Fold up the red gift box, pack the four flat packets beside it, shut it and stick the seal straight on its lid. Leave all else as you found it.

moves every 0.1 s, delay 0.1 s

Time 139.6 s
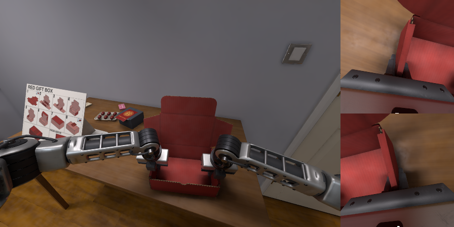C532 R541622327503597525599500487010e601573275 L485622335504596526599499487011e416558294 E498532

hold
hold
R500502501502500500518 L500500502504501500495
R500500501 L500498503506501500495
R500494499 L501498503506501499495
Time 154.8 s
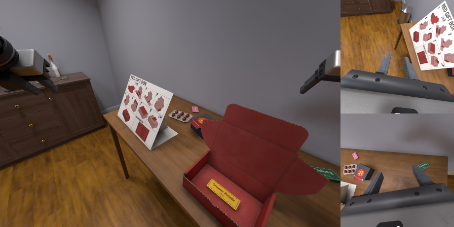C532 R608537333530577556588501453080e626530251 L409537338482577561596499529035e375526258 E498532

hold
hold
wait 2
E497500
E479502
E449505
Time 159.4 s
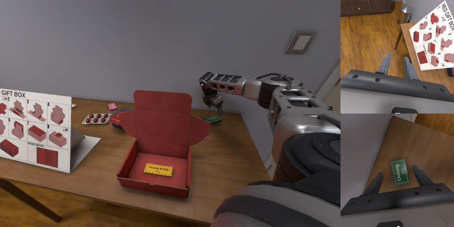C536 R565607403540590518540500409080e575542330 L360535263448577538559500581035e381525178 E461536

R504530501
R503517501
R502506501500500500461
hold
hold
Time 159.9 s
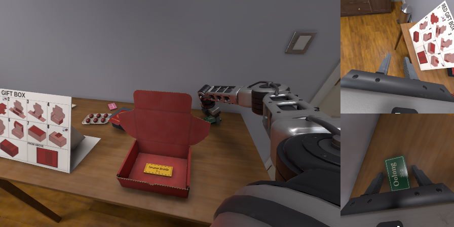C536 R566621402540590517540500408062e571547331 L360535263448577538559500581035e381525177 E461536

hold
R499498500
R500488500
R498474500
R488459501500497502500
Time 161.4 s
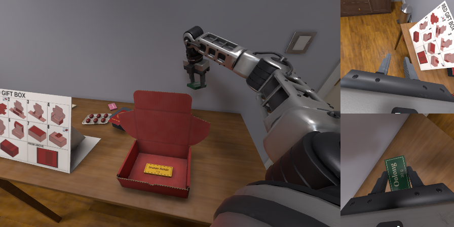C536 R534564400523595522564502423053e566531334 L360536263448577538559500581035e381525177 E461536

R460455478498487503500
R460457474498486503500e485475500
R461460471498485504500e490467496
R462461467499484504500e493465493
R462464463499482503500e494466491
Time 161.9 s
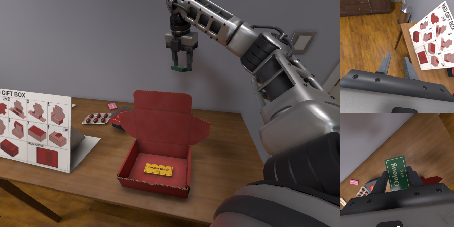C536 R511538386510597524583505444053e558518335 L360536263448577538559500581035e382525177 E461536

R463468459498480503500e495466489
R465472455498479503500e498467486
R469478450499476503500e501475488
R472485446500473503500e505487492
R477495444500470503500
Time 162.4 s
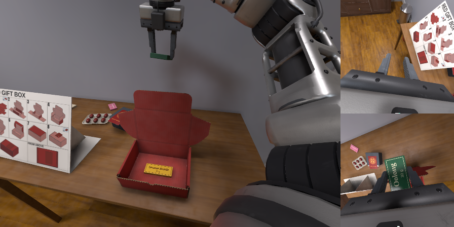C536 R493524365498597524597508476053e556501329 L360536263448577538559500581035e382525177 E461536

R482505443501468503500
R488516447502467503500
R493527452502466503500
R498539459503466503500
R500548465504466503500
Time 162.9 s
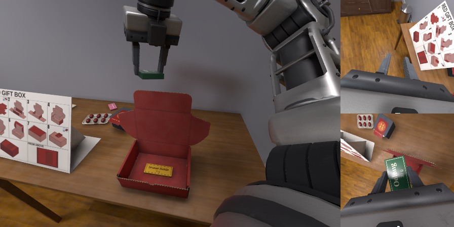C536 R484531334478595520590512541053e562503328 L360536263448577538559500581035e382525177 E461536

R502554472505468502500
R503559479505470502500
R504562486505473503500
R504562491505475503500
R504562495506476502500
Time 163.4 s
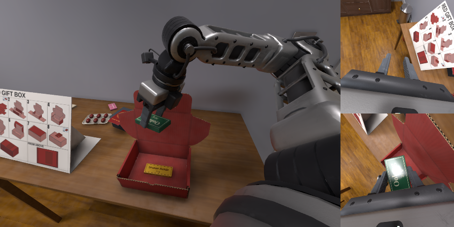C536 R485558322466593514558509581053e574520329 L360536263448577538559499581035e382525177 E461536

R503562498506478502500
R503562500506479503500e513519493
R503558502506481503500
R502535502504488502500
R501512501
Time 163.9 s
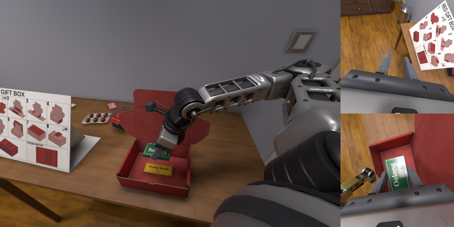C536 R487593321457590507518501598053e581531327 L360535263448577538559500581035e381525178 E461536

hold
hold
R500519501
R501538500
R501545500
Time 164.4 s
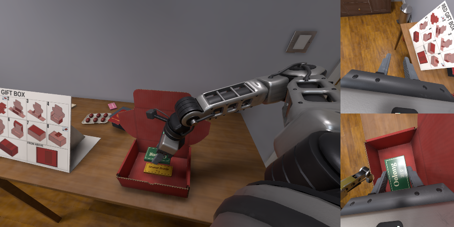C536 R487599321457590507517500599053e581533327 L360535263448577538559500581035e381525178 E461536

R501542500
R500531500
R500519500
R500508500
R501502500500500500516
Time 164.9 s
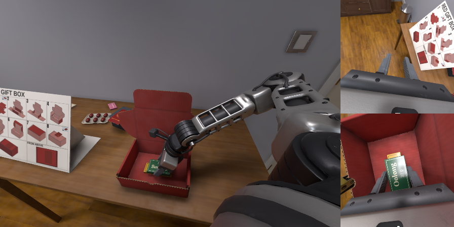C536 R487616321457590507517500599053e577539329 L360535263448577538559500581035e381525178 E461536

R500500500
R500500500
hold
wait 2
R500482500
R500463500
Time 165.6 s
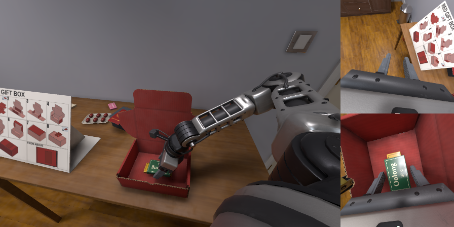C536 R487616321457590507517500599069e577539329 L360535263448577538559500581035e381525178 E461536

R500456500e510484495
R498456501500500500504
R490453504501503502500
R482450507501506503497
R477447508501507504500
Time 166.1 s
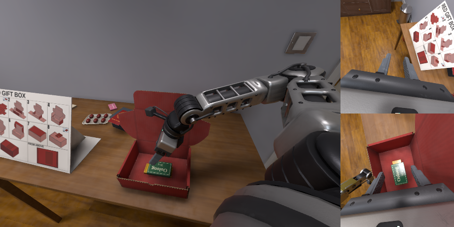C536 R485592322455589510520499598071e580533327 L360536263448577538559500581035e381525177 E461536

R475447509502508505500
R474449509502508505500e480479509
R472450509502508505500e475475508
R470451510502509505500
R468452509502509505500
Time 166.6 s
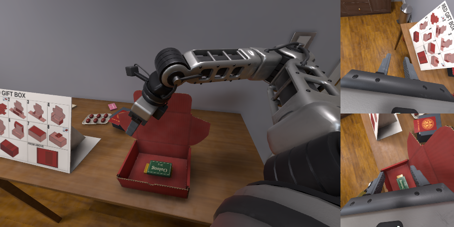C536 R471564327450584519534499594070e570523332 L360536263448577538559500581035e381525177 E461536

R466453509501510505500
R464454509502511505500
R461457508503514505500e458469498
R462462506503515506500
R476477503502510504500
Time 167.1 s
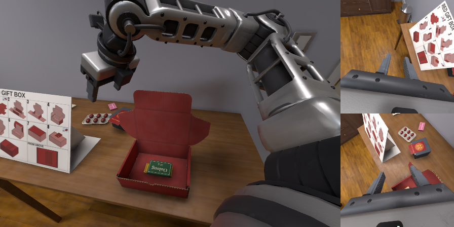C536 R451539332448579534554499584070e550509334 L360536263448577538559500581035e381525177 E461536

hold
hold
hold
hold
R500500500
B497500504
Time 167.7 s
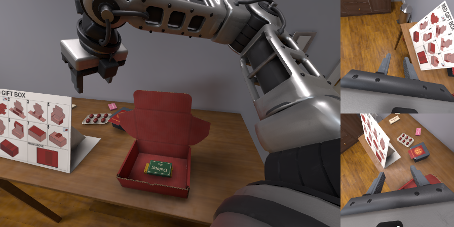C536 R447535332448577538559500581070e544505333 L360536263448577538559500581035e382525177 E461536

B490500516
B480499533
R499499498 L500499497 B471499549
R499499498 B464498560
L500499498 B461498566
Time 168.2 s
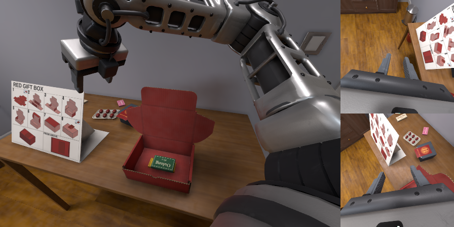C536 R447535332448577538559500581070e544505332 L360536262448577538559500581035e382525177 E461536

B461498566
B464498561
R500500500 B470498551
B479499536
L500501502 B490500518
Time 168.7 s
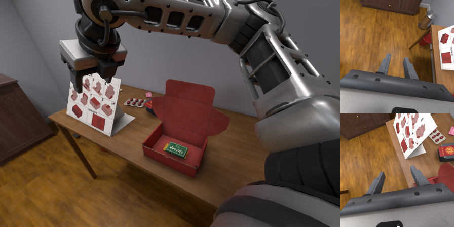C536 R447535332448577538559500581070e543505333 L360535262448577538559499581035e382525177 E461536

R500501502 L500501503 B500500506
R501501503 B507500504
R501501502 L500501502 B514500508
B520500514
B527500518
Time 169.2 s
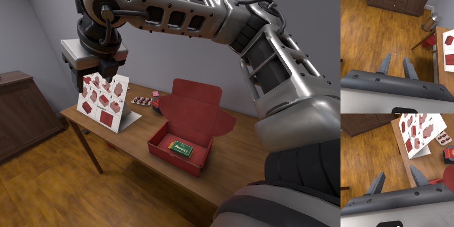C536 R447535332448577538559500581070e544505333 L360535263448577538559500581035e381525177 E461536

B533501522
R499500500 L499500500 B538501527
B543501531
R499500500 L499500499 B549502534
B554502537
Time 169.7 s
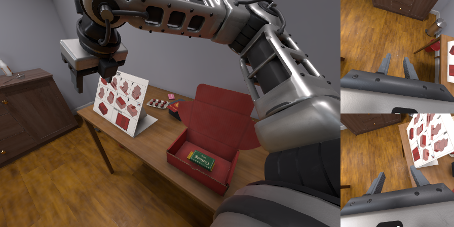C536 R447535332448577538559500581070e544505333 L360536263448577538559500581035e381525177 E461536

B559502540
B562502542
B565503545
B568503547
R499500499 B571503548
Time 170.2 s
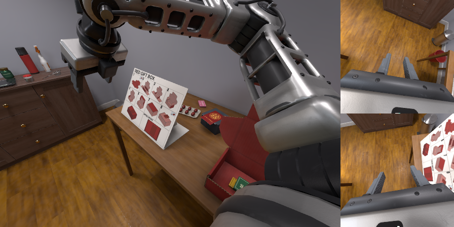C536 R447535332448577538559500581070e543505333 L360535262448577538559500581035e381525177 E461536

B572503549
B573504550
B573504550
B573503550
B572503549
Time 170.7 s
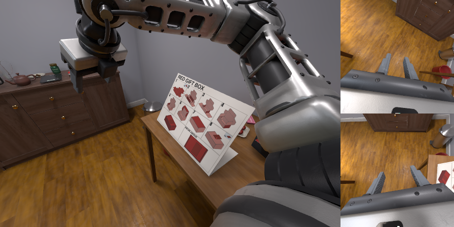C536 R447535332448577538559500581070e544505333 L360535262448577538559500581035e382525177 E461536

R500500500 B570503548
B568503547
B565503545
B562503543
B558502540
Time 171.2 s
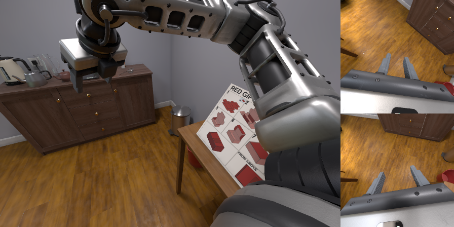C536 R447535332448577538559500581070e544505333 L360536262448577538559500581035e382525177 E461536

B554501537
B549501534
B544501530
B539501526
B533501522
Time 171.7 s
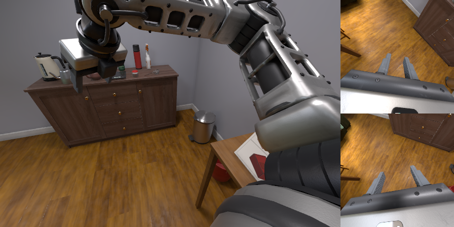C536 R447535332449577538559500581070e544505332 L360536262448577538559500581035e382525177 E461536

B526501518
R502499500 L501500500 B520500514
B513500510
R501500500 B507500505
B502500500
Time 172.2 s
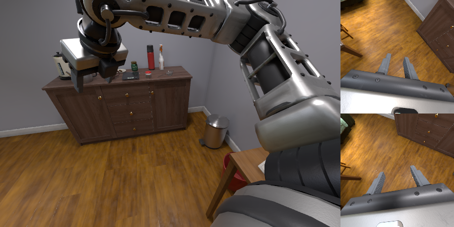C536 R448535332448577538559500581070e544505332 L360536263448577538559500581035e382525177 E461536

B501500495
B501500490
B503500486
B504500482
B505500477
